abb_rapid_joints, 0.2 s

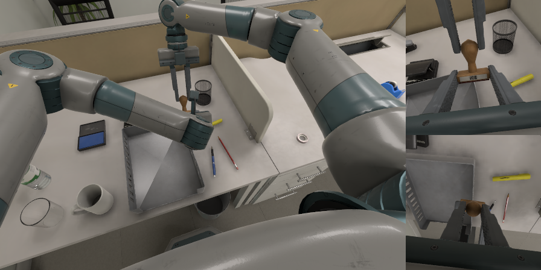R joints 85 22 -87 74 -75 99 -122, 622 -110 202, -37 8 -93, -9 -99 -5, 31. L joints 87 -2 -116 114 -151 96 -61, 584 -103 154, 80 -5 -60, -10 -99 -5, 61. Torso joints 716. Camera 125 -24 679, 54 -18 -82, -31 -95 0
T_ROB_R: MoveAbsJ [85.3,22.4,-87.3,74.2,-74.7,99.2,-121.9], vmax, fine, tool0;
T_ROB_R: g_MoveTo 31.1;
T_ROB_L: MoveAbsJ [86.8,-1.8,-115.6,113.9,-150.8,95.8,-61.0], vmax, fine, tool0;
T_ROB_L: g_MoveTo 60.8;
Set_torso [715.8];

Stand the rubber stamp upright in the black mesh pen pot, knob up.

T_ROB_R: MoveAbsJ [85.3,22.4,-87.3,74.2,-74.6,99.2,-121.9], vmax, fine, tool0;
T_ROB_R: g_MoveTo 0.1;
T_ROB_L: g_MoveTo 50.8;
